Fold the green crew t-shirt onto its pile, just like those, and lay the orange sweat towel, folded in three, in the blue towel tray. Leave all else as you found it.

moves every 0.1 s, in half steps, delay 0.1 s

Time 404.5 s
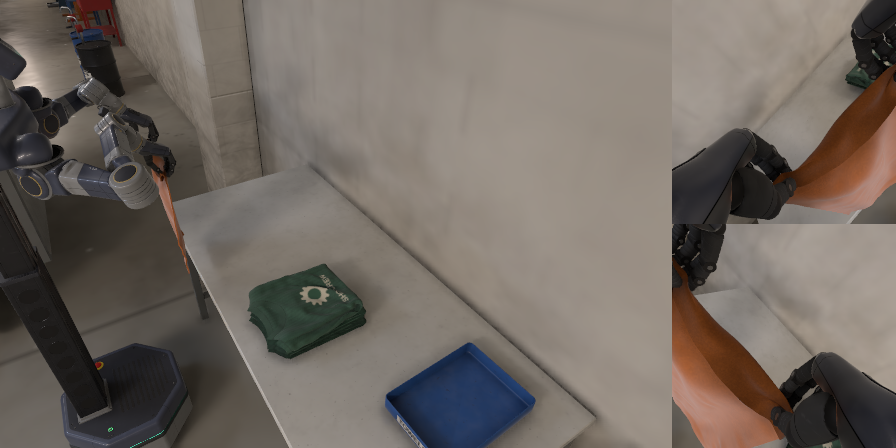C536 R356685577502600502570497572003t518542622i520560626m504560626r487552622l472555609e374645488 L329681621503600501404503473000t519453621i519438626m504444625r487448621l473446609e261652677

hold
hold
hold
hold
hold
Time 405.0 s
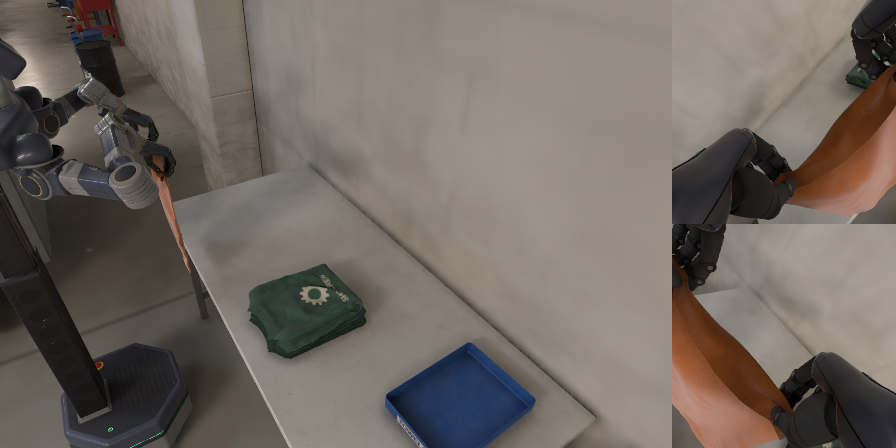C536 R356685577502600502570497572003t518542622i520560626m504560626r487552622l472555609e374645488 L329681621503600501404503473000t519453621i519438626m504444625r487448621l473446609e261652677

hold
hold
hold
hold
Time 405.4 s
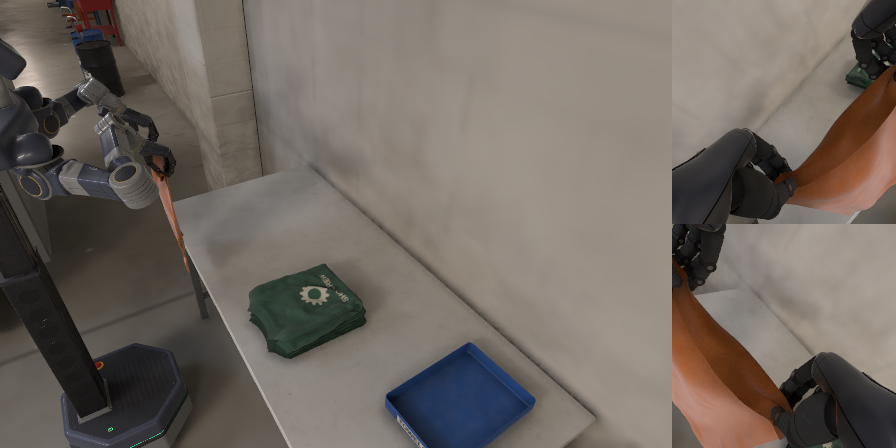C536 R356685577502600502570497572003t518542622i520560626m504560626r487552622l472555609e374645488 L329681621503600501404503473000t519453621i519438626m504444625r487448621l473446609e261652677

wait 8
R498504499 L498504499
R498512499e500512500 L498512499e500512500
R497520500e500522500 L496520499e500522500
R497528500e500530503 L496530499e502530501
R498536499e500538500 L498536499e501538498
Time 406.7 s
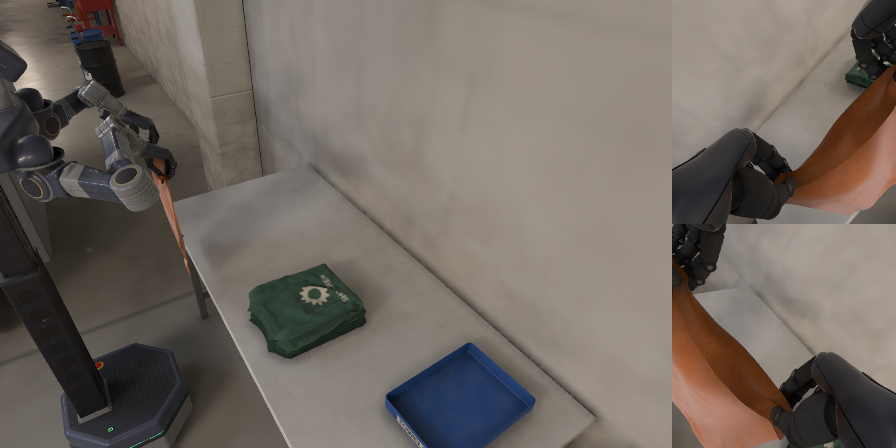C536 R356690577502600502570497572003t518542622i520560626m504560626r487552622l472555609e374649488 L329686621503600501404503473000t519453621i519438626m504444625r487448621l473446609e260657677

R497546498e501544498 L498546499e500544500
R497548498e500546500 L498548499e500546500
R498544499e500544500 L498544499e500544500
R498542499e500546500 L497542498e503544500
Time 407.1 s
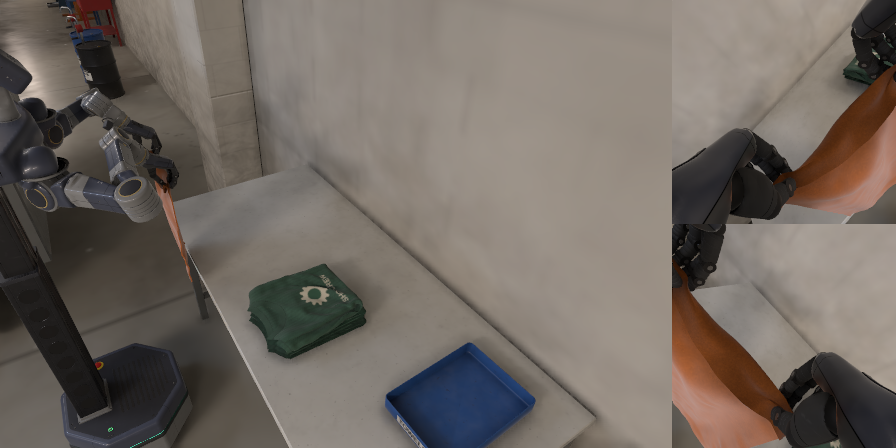C536 R356701577502600502570497572003t518542622i520560626m504560626r487552622l472555609e374659488 L329696621503600501404503473000t519453621i519438626m504444625r487448621l473446609e260667677

R498540499e500544500 L497540498e503544500
R497544498e500546500 L498544499e500544500
R497544498e500546500 L498544499e500544500
R498544499e500544500 L497542500e500544500
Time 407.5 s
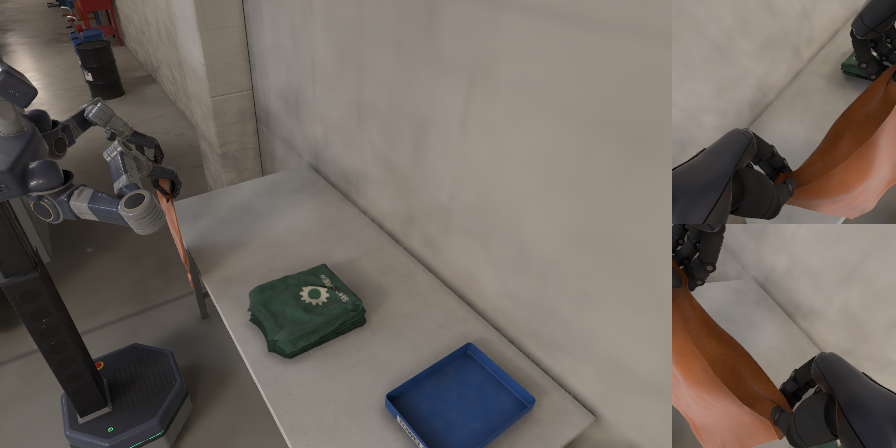C536 R356710577502600502570497572003t518542622i520560626m504560626r487552622l472555609e374669488 L329706621503600501404503473000t519453621i519438626m504444625r487448621l473446609e260676677

R498542499e500544500 L496542499e500546500
R498542499e500546500 L497544498e503546500
R497542500e502546501 L498544499e503544500
R497542500e502544501 L498542499e503544500
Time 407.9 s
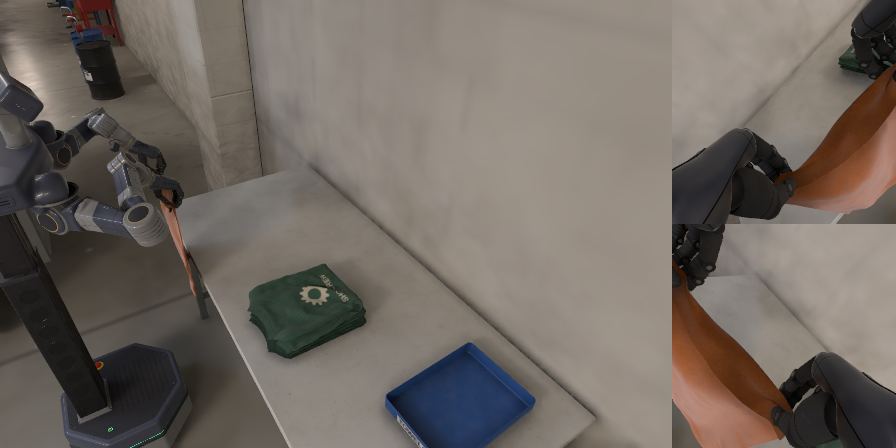C536 R356720577502600502570497572003t518542622i520560626m504560626r487552622l472555609e374679488 L329716621503600501404503473000t519453621i519438626m504444625r487448621l473446609e260686677

R497546498e500546500 L498544499e500546500
R497544498e500546500 L498544499e500546500
R498542499e500544500 L498542499e500544500
R498542499e500544500 L497542498e503544500
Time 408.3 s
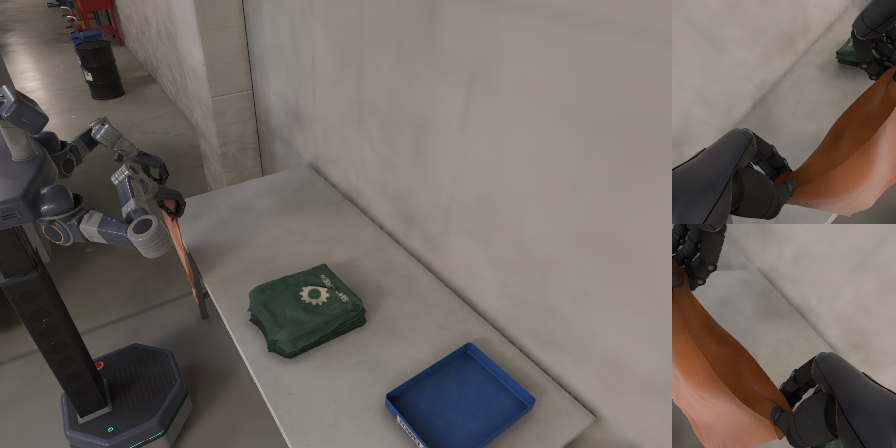C536 R356729577502600502570497572003t518542622i520560626m504560626r487552622l472555609e374689488 L329725621503600501404503473000t519453621i519438626m504444625r487448621l473446609e260696677

R498542499e500544500 L497542498e503544500
R498542499e500546500 L498542499e500544500
R498544499e500546500 L498544499e500546500
R497544498e500546500 L497544500e500546500
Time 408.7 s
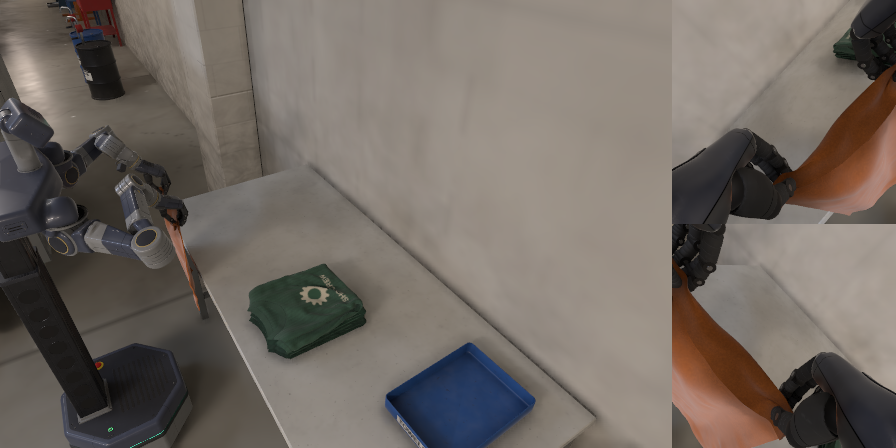C536 R356739577502600502570497572003t518542622i520560626m504560626r487552622l472555609e374699488 L329734621503600501404503473000t519453621i519438626m504444625r487448621l473446609e260706677

R497540498e500544500 L497540500e503542500
R498530499e500538500 L498532499e503536500
R498522499e500528500 L498522499e503526500
R498512499 L498512499e501514498
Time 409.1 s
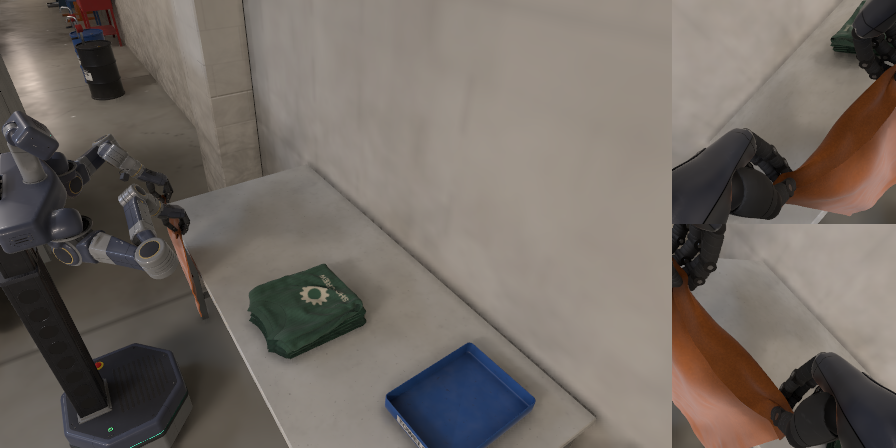C536 R356747577502600502570497572003t518542622i520560626m504560626r487552622l472555609e374707488 L329743621503600501404503473000t519453621i519438626m504444625r487448621l473446609e260714677

Le501504498
hold
hold
hold
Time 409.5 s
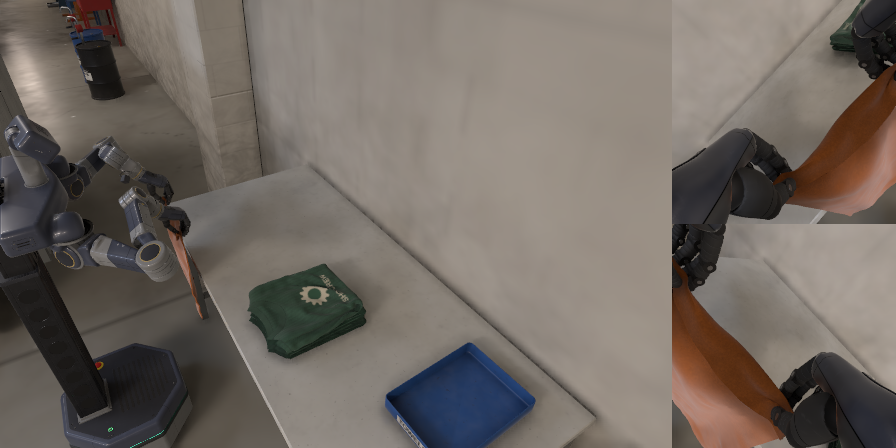C536 R356748577502600502570497572003t518542622i520560626m504560626r487552622l472555609e374707488 L329744621503600501404503473000t519453621i519438626m504444625r487448621l473446609e260714677

hold
hold
hold
hold
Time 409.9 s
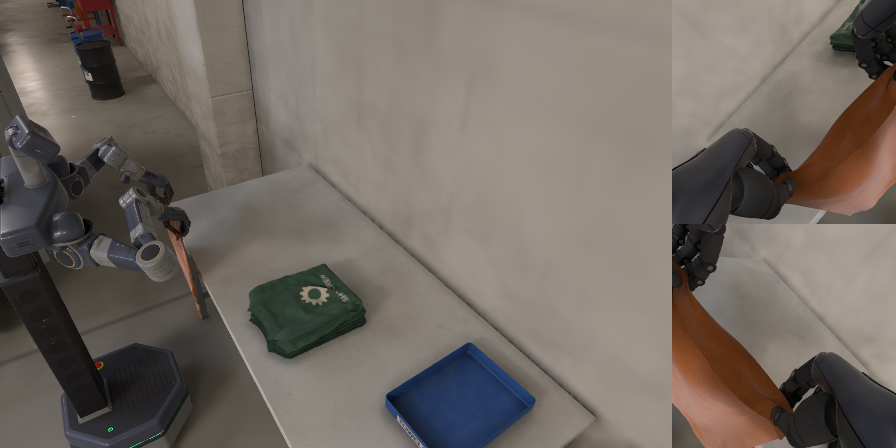C536 R356748577502600502570497572003t518542622i520560626m504560626r487552622l472555609e374707488 L329744621503600501404503473000t519453621i519438626m504444625r487448621l473446609e260714677

hold
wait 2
R506500505501500498500 L506500505
R519502512502500497500 L517500511501500496500
R529502518504500495500 L529502518502498494500
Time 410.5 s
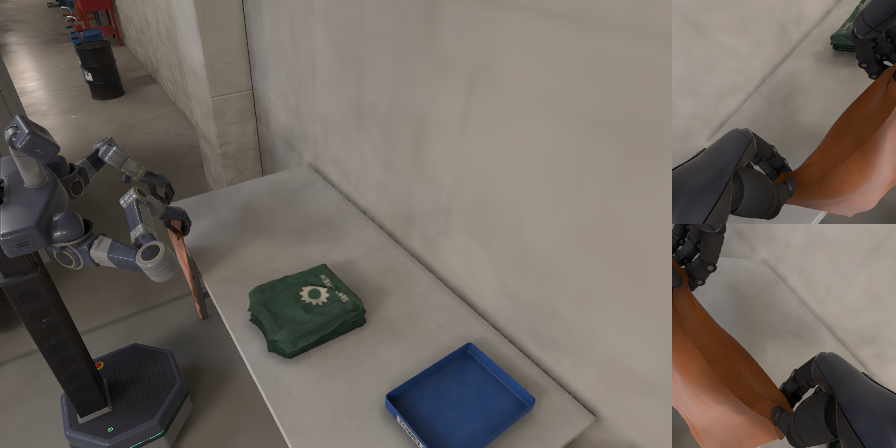C536 R358748578503600503570495572003t518542622i520560626m504560626r487552622l472555609e374708488 L331744622504600501404504473000t519453621i519438626m504444625r487448621l473446609e260715677

R537502521505500497500 L537504521502498494500
R541504522507500495500 L541504525502500491500
R544506525506500492500e502514501 L545506527502500491500
R545508527506500492500e503510500 L545508527503500492500
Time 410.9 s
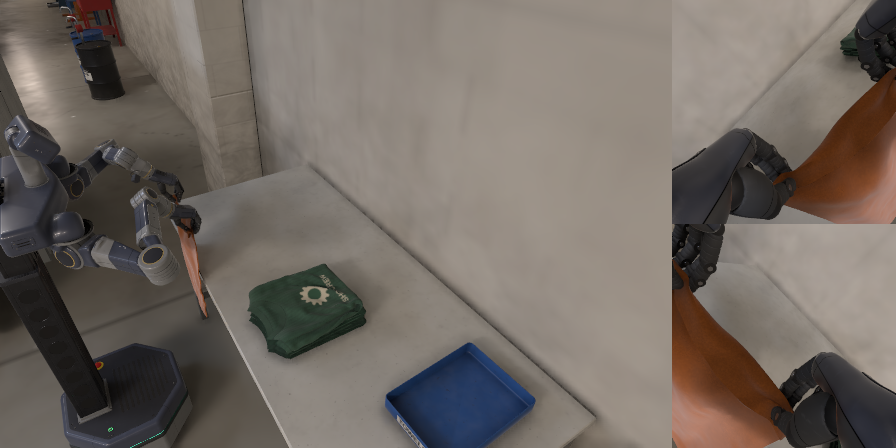C536 R367749584507599507569490571003t518542622i520561626m504560626r487552622l472555609e375711488 L341745628510600502404510472000t519453621i519438626m504444625r487448621l473446609e261718677

R545508527508500493500e502512501 L545508527503500490500
R543510526508500493500 L545510527503500490500
R543510526507500495500 L545510527502500491500
R543510526507500495500 L543512526503500492500e506512499
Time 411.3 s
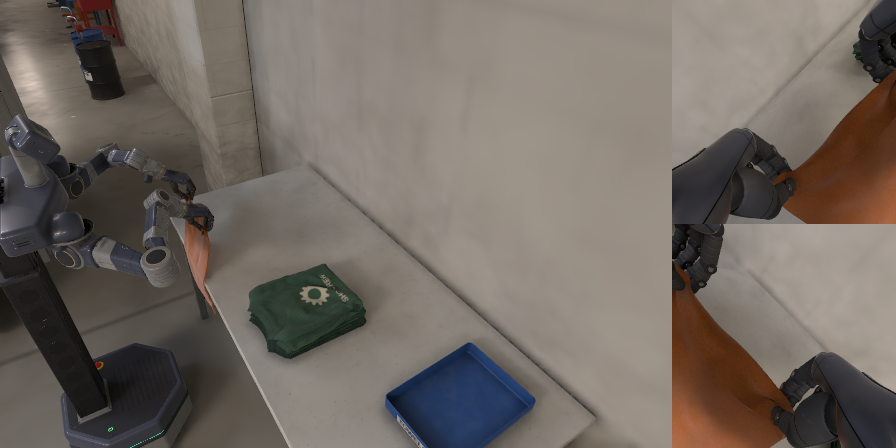C536 R379752591511599512568483571003t518543622i520561626m504560626r487552622l472555609e375714489 L353748635516599504405517473000t519452621i519437626m504444625r487448621l473446609e262722676

R543512523 L543514526502500494500e510508497
R541516525504500495500 L543516526502500494500e510514497
R541518525504500495500 L543518526502498494500e514518495
R541520525504500495500 L543520526501498496500e514520495
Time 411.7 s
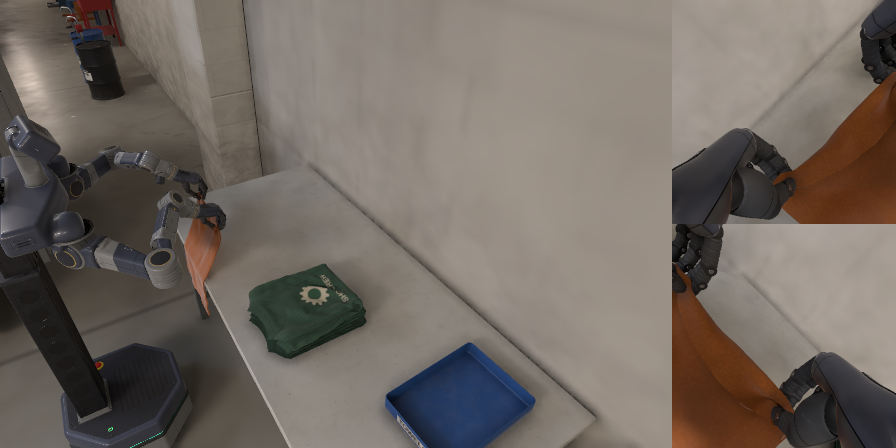C536 R387755596514598514568480571003t518543622i520561626m504560626r487553622l472555609e376718492 L362751641520598506406520473000t519452621i519437626m504444625r487448621l473446609e264724676

R543522523505500497500 L541522525501500496500e515518494
R541522522505500497500 L541524525502500494500e511518496
R540522524504500495500 L541524525502500494500e515516494
R540524524504500495500 L540524526502500494500e516518492
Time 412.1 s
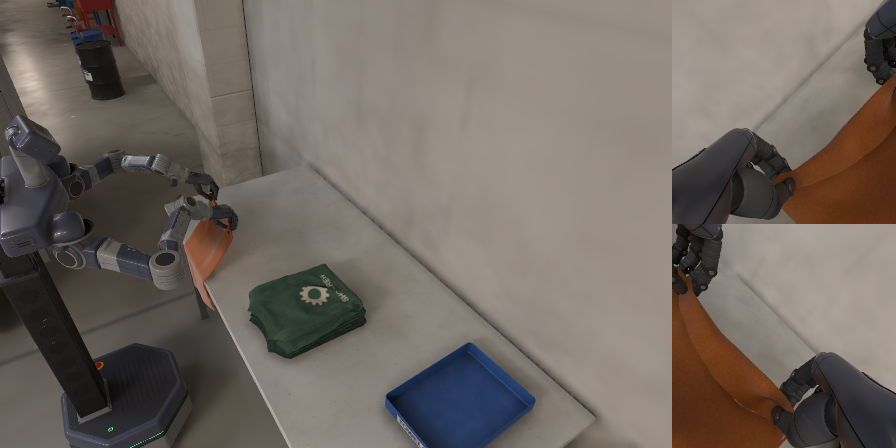C536 R398761603517597517567476570003t518543622i520561626m504560626r487553622l472555609e376721495 L373757647523597507407524473000t519452621i519437626m504444625r487448621l473446609e267728674

R540524524505502497500 L541524525502500494500e516518492
R541522525505502497500 L541524525502500494500e516516492
R541522525504500495500 L541524525501500496500e520514490
R540524524504500495500 L542524528501500496500i500524490e520514490
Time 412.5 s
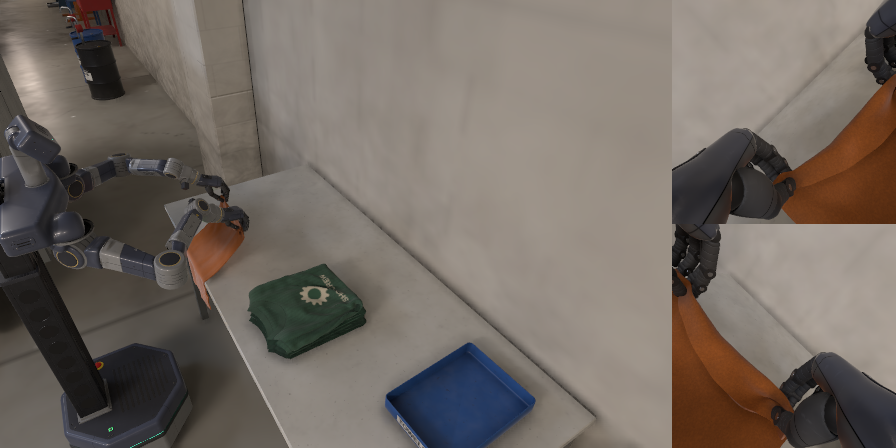C536 R408767608519596519567473569003t518543622i520561626m504560626r487553622l472555609e377725500 L383763653526596508407527474000t519452621i519437626m504444625r487448621l473446609e271731673

R540524524 L541524525501500496500e524514488
R540522524502500497500 L541524525501498496500e524512488
R541522525504500495500 L541522525501498496500e527506488
R543524523505500497500 L541524525501500496500i503524491
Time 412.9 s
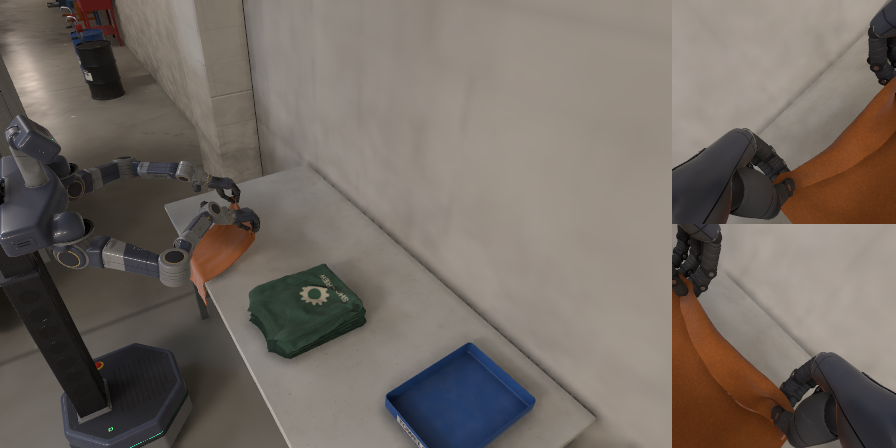C536 R417772614521595521566470569003t518543622i520561626m504560626r487553622l472555609e377728506 L393769659528596508408529473000t518452621i517437626m504444624r487448621l473446609e277733670

R540524524 L540524524502500494500
R540524524502500497500 L540524524
R540524524504500495500e500504538 L540524524501500496500r500501500
R537522521e498504534 L537524524501500496500t498476486l500501500
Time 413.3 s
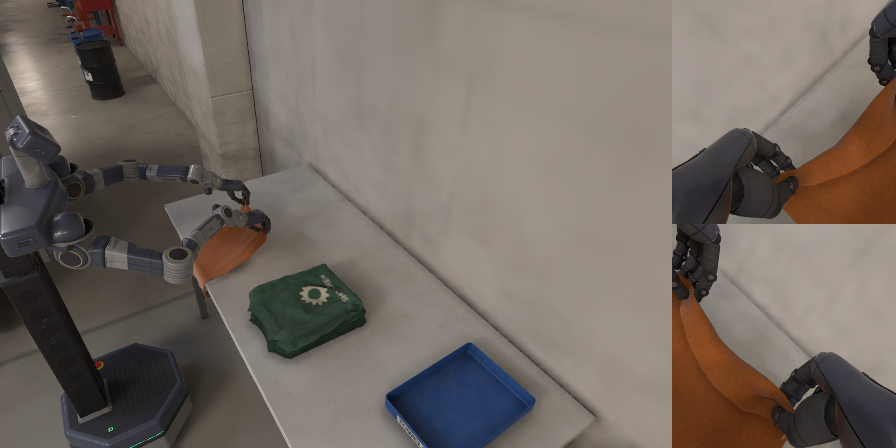C536 R425777619522595523566468568003t518543622i520561626m504560626r487553622l472555609e377730513 L401774664531595509409532474000t522452621i525438627m504446624r487448621l473446609e283735667

R532520517502502497500e495512532 L532522520
R525516514e495510526 L525516514502500497500
R518512509502500497500e499502524 L517510511
R508504506e499500514 L508506506
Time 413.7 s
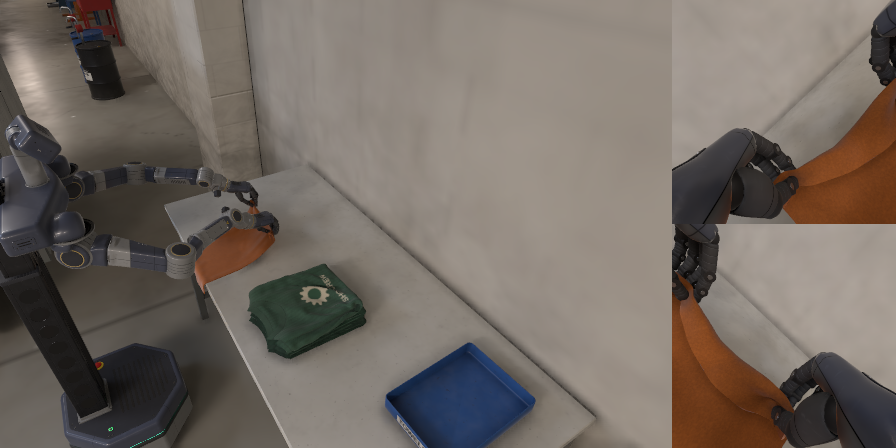C536 R432782623523594524565467568003t518543622i520561626m504560626r487553622l472555609e377731518 L407778668532594510409534474000t523452621i525438627m504446624r487449621l473447609e288736664

R502498501e498504506
hold
hold
hold
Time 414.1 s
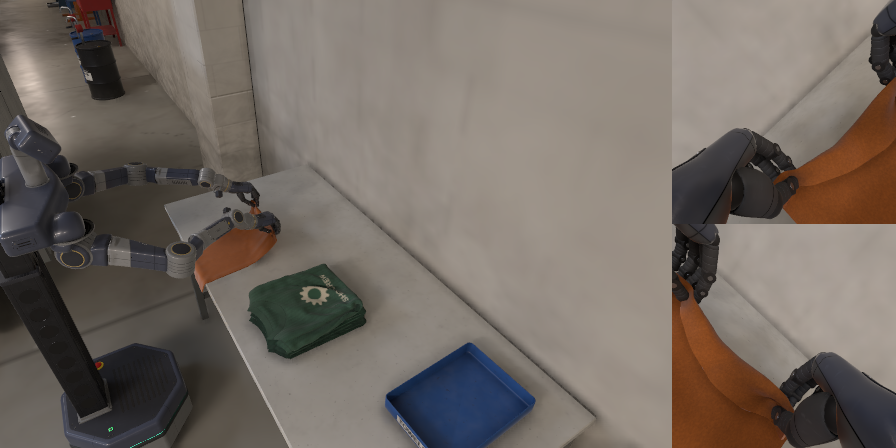C536 R432782623524594524565466568003t518543622i520561626m504560626r487553622l472555609e376732519 L408778668532594510410534474000t523452621i525438627m504446624r487449621l473447609e288736663

hold
hold
hold
hold
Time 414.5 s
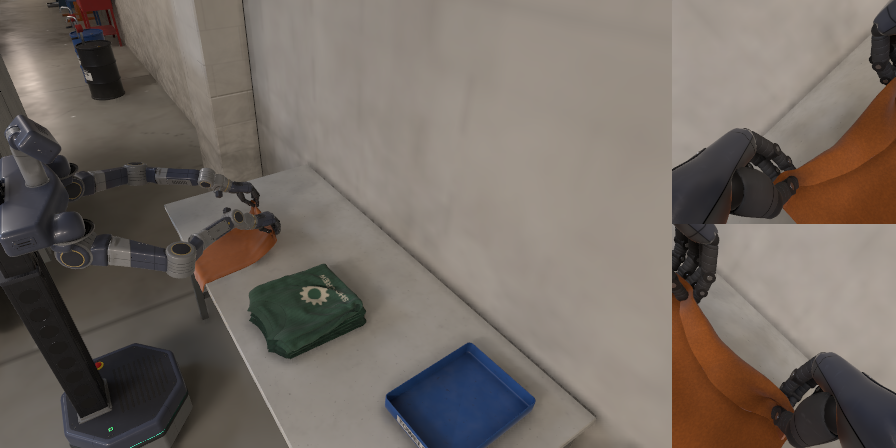C536 R432782623524594524565466568003t518543622i520561626m504560626r487553622l472555609e376732519 L408778668532594510410534474000t523452621i525438627m504446624r487449621l473447609e288736663

hold
hold
hold
hold
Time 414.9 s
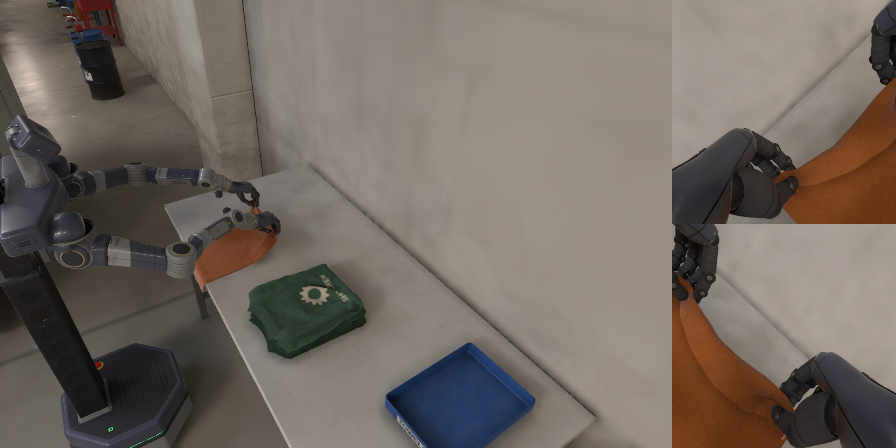C536 R432782623524594524565466568003t518543622i520561626m504560626r487553622l472555609e376732519 L408778668532594510410534474000t523452621i525438627m504446624r487449621l473447609e288736663

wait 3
R500498500 L501498498
R503498500 L506498499
R506498499 L510498500
R506498499 L510498500
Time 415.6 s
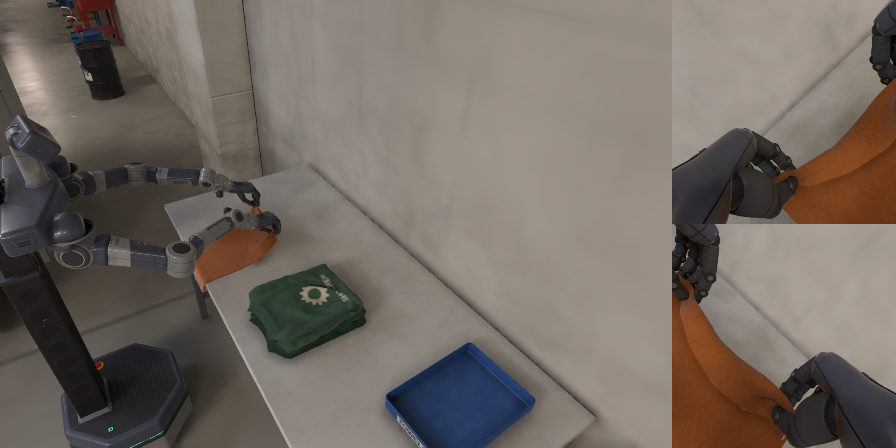C536 R433782623524594524565466568003t518543622i520561626m504560626r487553622l472555609e376732519 L409778669532594510409534474000t523452621i525438627m504446624r487449621l473447609e290735663

R507498501 L513496500
R508498499 L514496501
R508498499 L514498501
R510498500 L514498501
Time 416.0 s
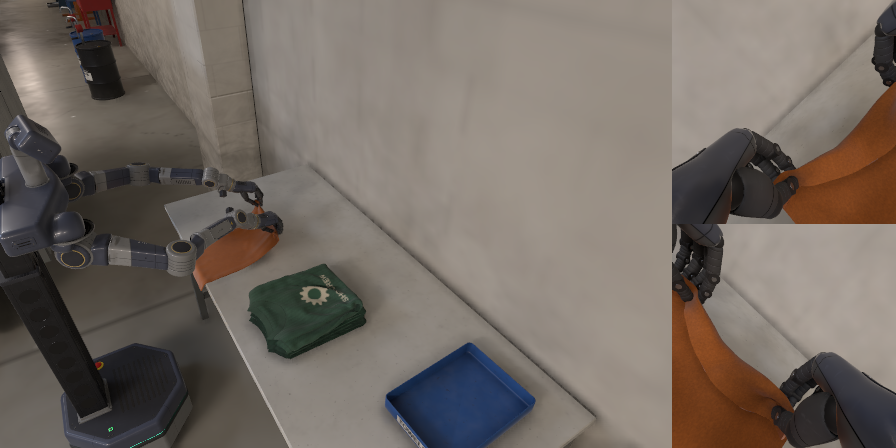C536 R436782623524594524565466568003t518543622i520561626m504560626r487553622l472555609e376731520 L413778669532594510409534474000t523452621i525438627m504446624r487449621l473447609e293735660

R508498499 L514498501
R506498499 L512498501
R506498499 L507498501
L504498501
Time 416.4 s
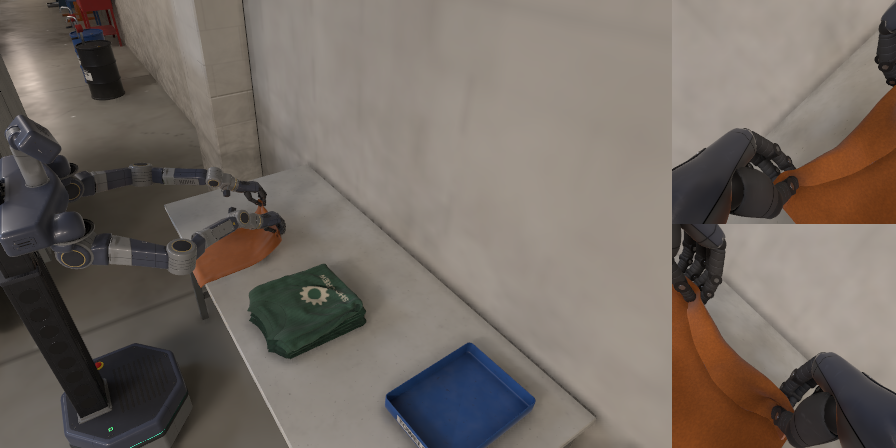C536 R438782624524594524565466568003t518543622i520561626m504560626r487553622l472555609e376731522 L416778670532594510409534474000t523452621i525438627m504446624r487449621l473447609e296734658

hold
R498498499
L498498496
hold
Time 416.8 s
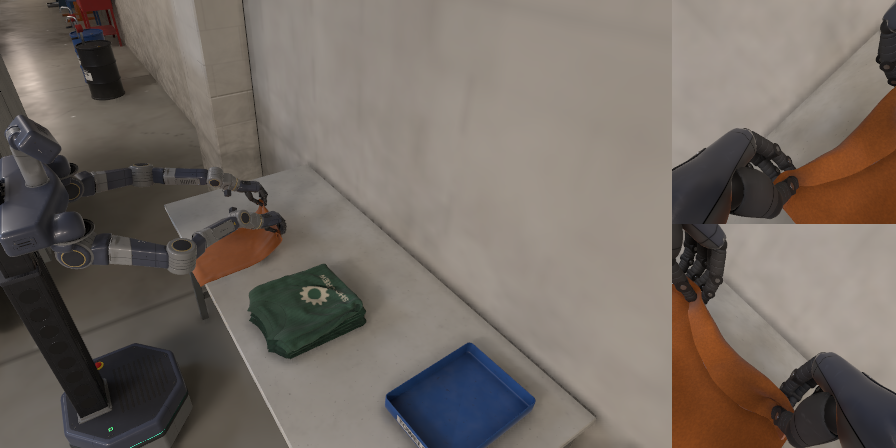C536 R438782624524594524565466568003t518543622i520561626m504560626r487553622l472555609e376731522 L416778670532594510410534474000t523452621i525438627m504446624r487449621l473447609e297734658

hold
hold
R497506498 L492504497
R497514498499500502500 L488512493499500502500
R495522496 L483518489
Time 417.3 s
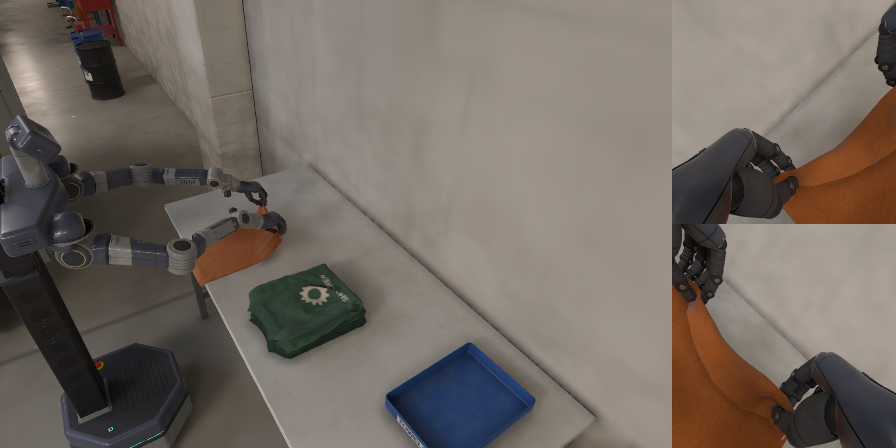C536 R438783623523594524565467568003t518543622i520561626m504560626r487553622l472555609e376732522 L415780669532594509409533474000t523452621i525438627m504446624r487449621l473447609e296735658

R494524495499500502500 L478520486499500502500e489506507
R492522491498500503500 L475520483499500504500
R487516490496500502500 L472516481498500506500
R486508489493502505500 L469510481497500508500
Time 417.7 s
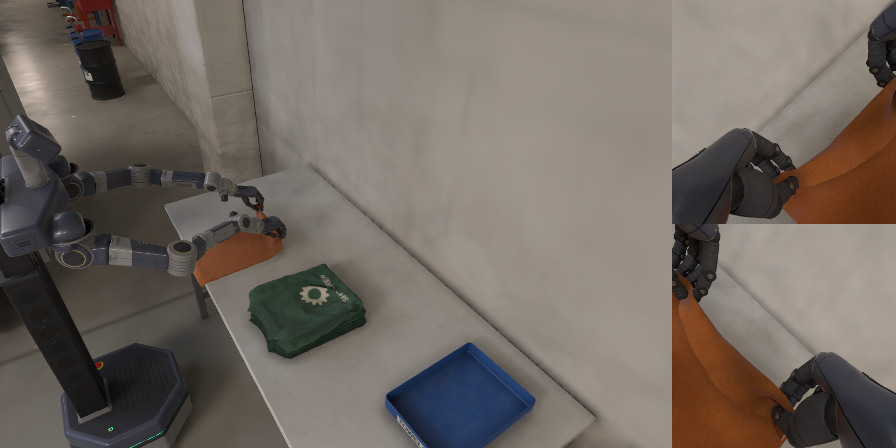C536 R437788622521595522566469569003t518543622i520561626m504560626r487553622l472555609e376734522 L411784666529595508408531474000t523453621i525438627m504446624r487449621l473447609e293736660

R481502488492502507500 L468504480497500510500
R477498487492500507500 L469502478499500512500
R475498483493500509500e505484494 L467502477497500510500
R472498483493500509500e505486494 L467502477496500512500
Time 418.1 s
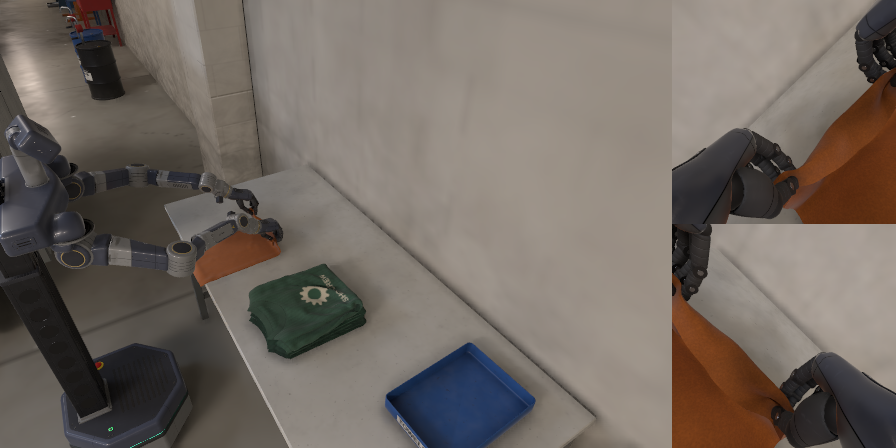C536 R432789619516597516568477570003t518543622i520561626m504560626r487553622l472555609e376732520 L404785662522597506407523473000t523453621i525438627m504446624r487449621l473447609e289737662

R472500481491500508500 L466502478496500512500
R472500483491500508500 L467502477496500512500
R474500485491500508500 L468506480497500513500e496490505
R474502485490500510500 L469508478497500513500
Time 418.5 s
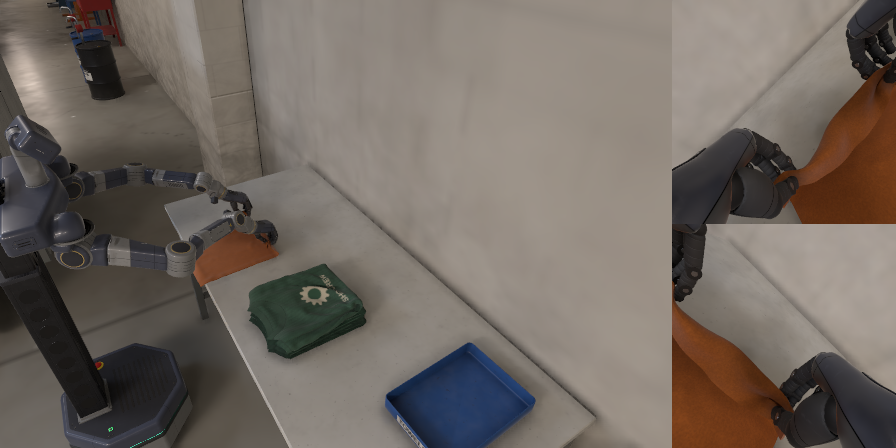C536 R426789615509599509569487571003t518543622i520561626m504560626r487552622l472555609e377730518 L396787657512599504405513472000t522453621i525438627m504446623r487449621l473447609e287736664

R475504483490500510500 L469508478496500512500
R474504485490500510500 L470510479495500513500
R475502486490500510500 L471510482496500515500
R479504488490500510500 L472510481497500513500
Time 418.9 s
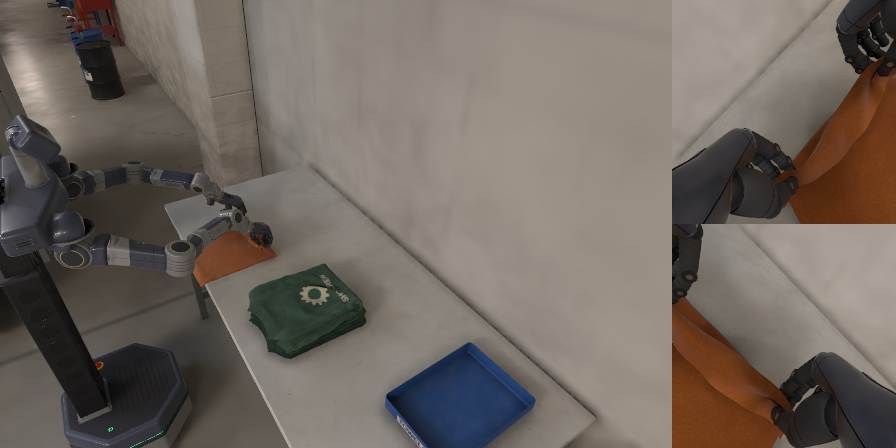C536 R421791612502600502570497572003t518542622i520561626m504560626r487552622l472555609e377729517 L390789653503600501404503472000t522453621i525438627m504446623r487449621l473447609e286736665

R480506490491498508500 L475510483497500513500
R485504490492498507500 L481508485497500510500
R488504493495500506500 L486506489497502508500
hold
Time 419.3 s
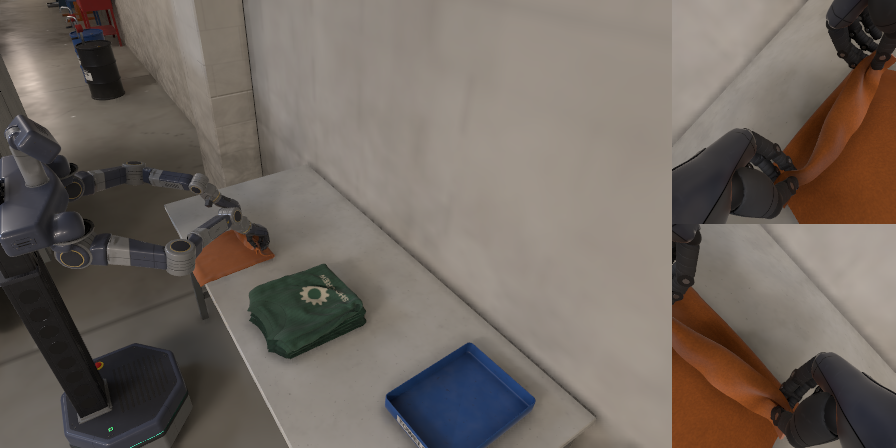C536 R418792610497600497569505572003t518542622i520560626m504560626r487552622l472555609e377729518 L386791649496600498404495473000t522453621i525438627m504446623r487449621l473447609e286736665

R495500496499500502500 L496500499500500503500
R497498498
hold
hold
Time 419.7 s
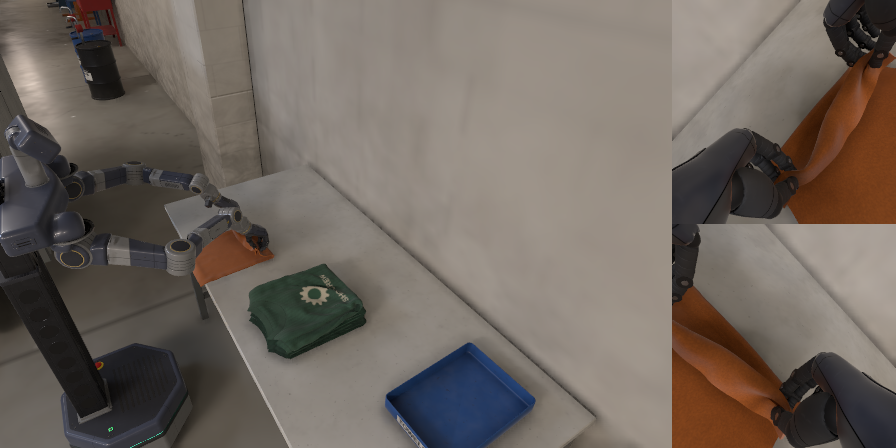C536 R418792610496600496569506572003t518542622i520560626m504560626r487552622l472555609e377729518 L385791649494600499404494473000t522453621i525438627m504447623r487449621l473447609e286736665

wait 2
R502500501 L502500501
R503502502 L504502501
R505504504499500502500 L508506503
R508506503 L509508505499500502500
R509508505499500502500 L509510505
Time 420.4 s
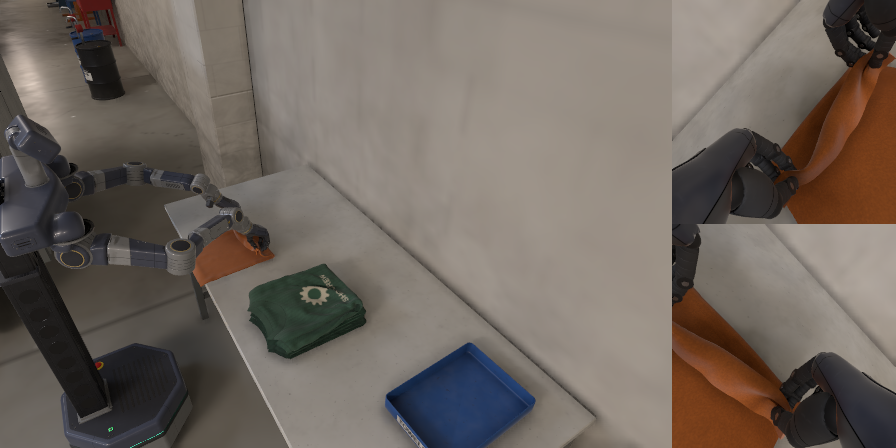C536 R419793611495600495569506572003t518542622i520560626m504560626r487552622l472555609e377729520 L387793650494600498404494473000t522453621i526438627m504447623r487449621l473447609e288736664

R511510506 L509510507
R508510506497502500500 L509512507500498503500e519496489
R508510506 L509512505
R508512503499500502500e497500523 L509512505499500502500
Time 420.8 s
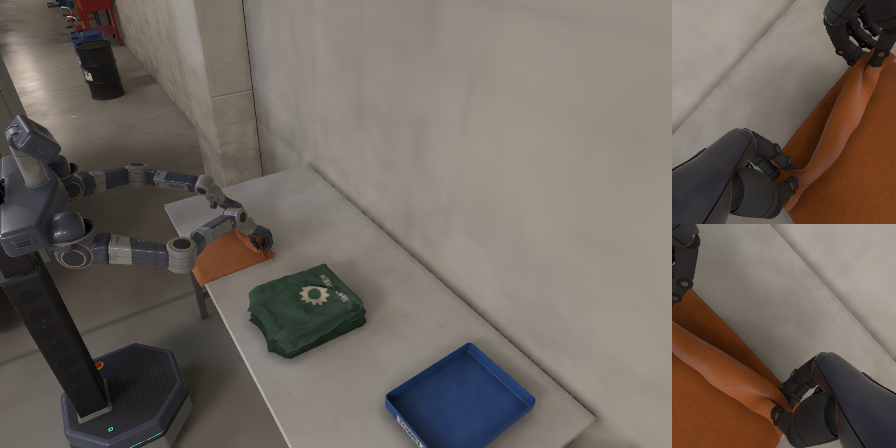C536 R422796612495600494569508571003t518542622i520560626m504560626r487552622l472555609e376730524 L390796652492600498404492472000t522453621i526438627m504447623r487449621l473447609e291736662

R506512502 L506514505
R506512502 L505512504
R503512502 L505512504
R502510501 L504510501
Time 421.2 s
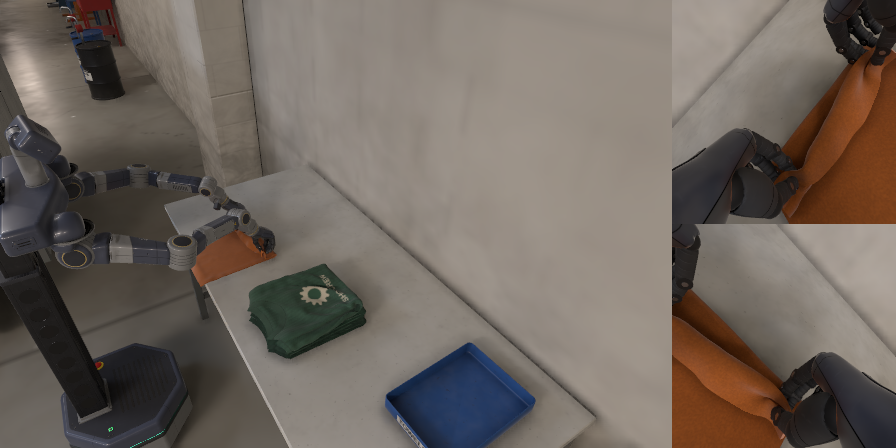C536 R423799613494600494569509572003t518542622i520560626m504560626r487552622l472555609e375731527 L391799653492600497404491472000t522453621i526438627m504447623r487449621l473447609e292737660

R500506500 L500508500
R498504499
hold
L498500499
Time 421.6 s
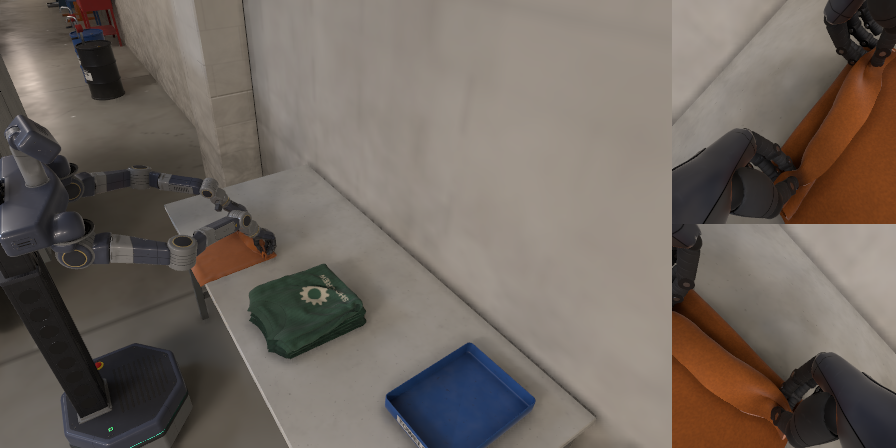C536 R423800613494600494569509572003t518542622i520560626m504560626r487552622l472555609e375732527 L392800653492600497404491472000t522453621i526438627m504447623r487449621l473447609e293738660

hold
Rt502527486i500479492 Lt497476487
R500500500505500494500t501520491i500484494m501491496r500502500l500502500 L503496500501500498500t496484492i495518493m500503499r500498500l500497500
R499500502510500490500t498503499i501494498m500497498r500507500l500506500 L507494501501500496500t494500500i496509497m500498501r500494500l500494500
R499500504508498493500t497488502i501504500m500505500r500510500l500512500 L511494499501504498500t493518503i496497499m500488502r501490500l500490500
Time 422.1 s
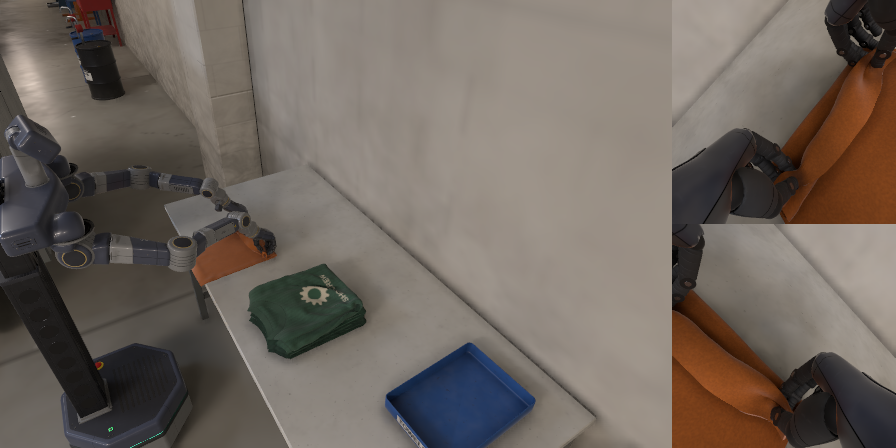C536 R424800614498600497569504572004t518541623i520561626m504560626r487555622l472557609e375732525 L393800654493600498404493472000t521453622i523438627m504447623r487447621l473444609e293738659

R501500508502496497500t497490502i501501499m500502499l500507500 L515494497499508504500t493514503i497503499m500493502r500493500l500493500
R501500508501496498500t497483501i501508499m500508499r500509500l500509500 L521494493498512509500t494522502i498494499m500486501r500491500l500491500
R498500506501496498500i500507500r500508500l500507500 L521496489498512509500t498516500i500490499m500488500r500487500l500489501
Rt500494500i500505500m500505500 L513496490t500511500i500490500m500491500r500490500l500489500
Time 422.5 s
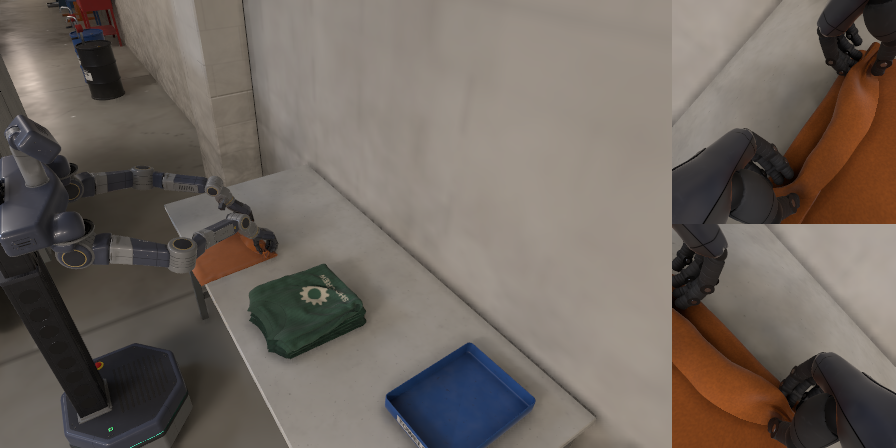C536 R424801616499600499567501574029t514524624i521568625m504568625r487568622l472570609e375733526 L397799652487599497403487480032t514477624i521431625m504429625r488431621l473430610e299736655

Lt501504500r500493500
Rt500502500 L497498498500500500500t501500500
R497498500
Rt500501500
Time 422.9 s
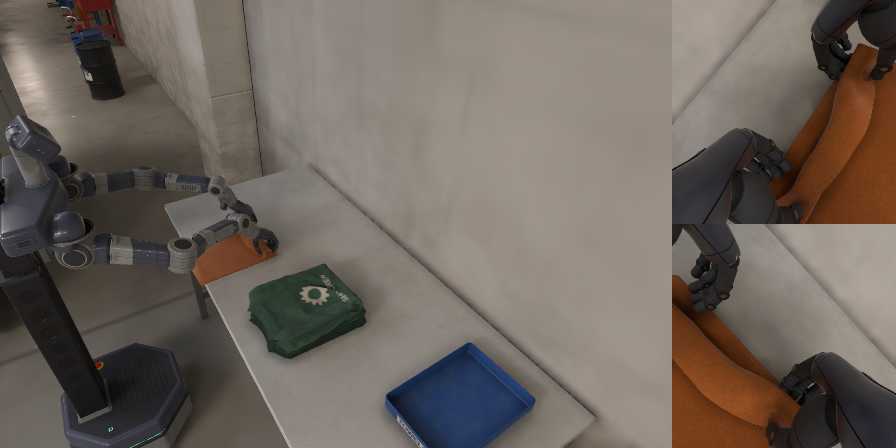C536 R424801616500600499567501574028t515525624i521568625m504569625r487569622l472571609e375733526 L398799652487599497403487481036t515479624i521428626m504428625r487427621l473425609e300736654

hold
hold
R500496500491496508500i500501500r500498500l500498500 L501498496498506509500
R499494504485492513500t501506499i500498500m500499500r500495500l500495500 L506498492498512516500
R498496509489488511500t501514497i500494499m500497499 L511498489499514512500
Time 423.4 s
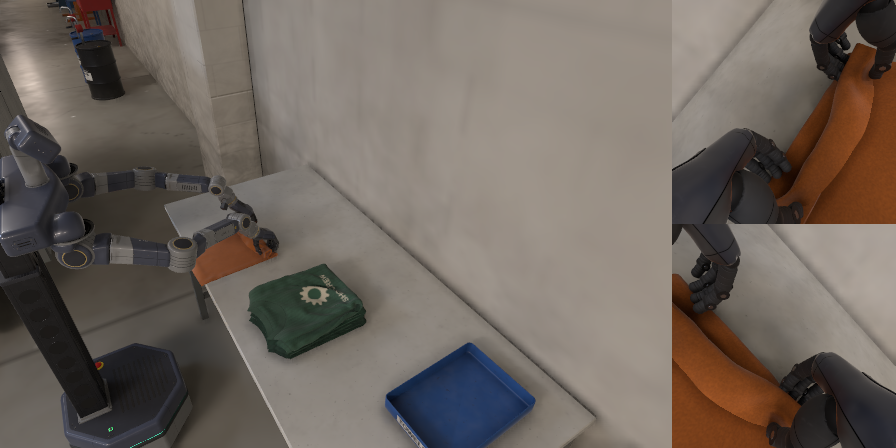C536 R424800616494600493565509576027t515526624i521568625m504569625r487567622l472569609e374732531 L398799651481598497403481485036t515479624i521428626m504428625r487427621l473425609e305734650

R498502509496488505500t502522493i499490497m500494498 L513502490499514504500
R499504504504492495500t501517495i499491498r500497500l501498500 L508504493501508498500
R498506499510496490500t501507498i500496499l501498500 L501506496502502494500
R497506495512500491500t500499501i500499501m500499501r500497500l500497500 L497506498501500493500
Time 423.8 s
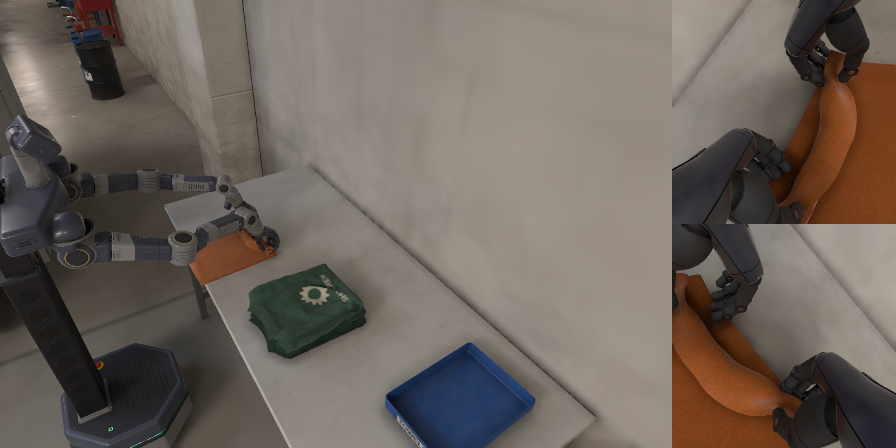C536 R425801617495600493560509580005t516542620i520561623m504564623r487563622l472566609e373734532 L401800650480598498402480491036t515479624i521428626m504428625r487427621l473425609e307734647

R495506496511500493500t500497502i500500501l500497500 L496506499501500493500
Rt499495502i500500501r500498500
Rt499495502r500497500l500498500
Rl500498500 Li501499500
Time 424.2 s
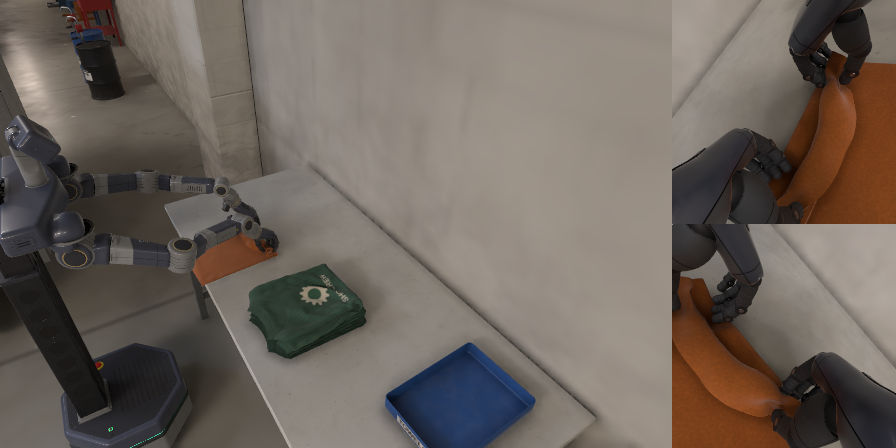C536 R425802617499600499560501580009t516538622i521561625m504563624r487560622l472562609e374735528 L401801650484599499402484491035t515479624i521428626m504428625r488427621l473425609e306736648

Rt500496501i500501500 Lm500499500
Rm500500501
Rt500497501i500502501 Lt500503501i500497500m499496500r500498500l500497500
R495502496t500496501i500503501m500502501r500502500l500502500 L494500498501500496500i500496499
R494502495499502502500t499494501i500505501m500503500r500506500l500506500 L491502498500500490500t500505500i500494499m499494500r500496500l500496500
R492502494t499489500i500510500m500509500r500509499l500510500 L491502498499498492500t500505500i500494500m500494501
